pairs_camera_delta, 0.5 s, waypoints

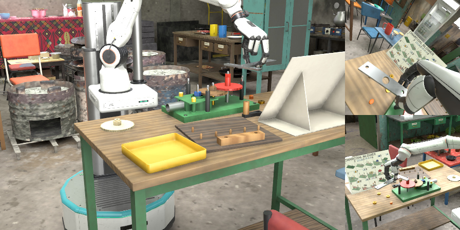R 357 -231 1696, -2 96 29, 71 21 -67, 34, tips 21 38 176, 33 93 178, 8 93 178, -14 61 80, -31 59 72. Base. Camera 440, -1 -96 -29

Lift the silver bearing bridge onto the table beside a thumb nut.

position x=+107 y=+85 z=+43 rotation rx=+0.0 ry=-9.9 rz=-4.2 grip=-15 thumb thumb_x=+3 thumb_y=+30 thumb_z=-9 index index_x=-2 index_y=-16 index_z=-4 middle middle_x=+0 middle_y=-15 middle_z=-5 ring ring_x=+0 ring_y=+0 ring_z=+0 little little_x=+1 little_y=+0 little_z=+0 | base forward=+0 left=+0 turn_left=+0.0
